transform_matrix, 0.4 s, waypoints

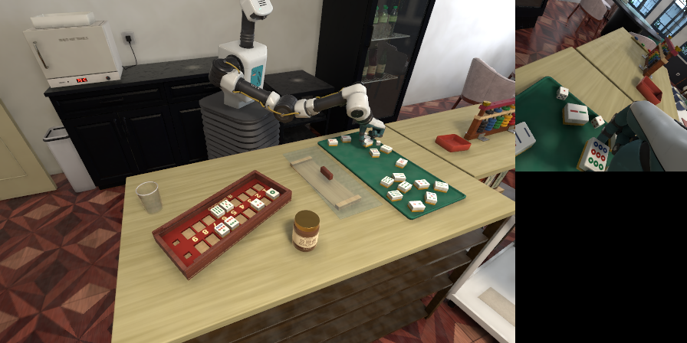R 685 51 49, 4 8 -100, 40 91 9, 21, tips 15 21 124, 16 70 125, 6 43 71, -10 40 64, -21 39 57. Base. Camera 951 -983 611, -53 61 -60, 77 64 -3
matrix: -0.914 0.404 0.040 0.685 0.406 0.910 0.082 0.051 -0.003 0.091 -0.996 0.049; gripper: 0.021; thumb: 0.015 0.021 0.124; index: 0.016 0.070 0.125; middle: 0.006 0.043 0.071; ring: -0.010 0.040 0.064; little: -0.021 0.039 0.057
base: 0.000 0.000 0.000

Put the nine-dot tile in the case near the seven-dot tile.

matrix: -0.914 0.404 0.038 0.667 0.406 0.910 0.081 -0.025 -0.002 0.090 -0.996 0.084; gripper: 0.005; thumb: 0.016 0.037 0.121; index: 0.017 0.057 0.123; middle: 0.006 0.043 0.066; ring: -0.010 0.040 0.059; little: -0.021 0.039 0.054
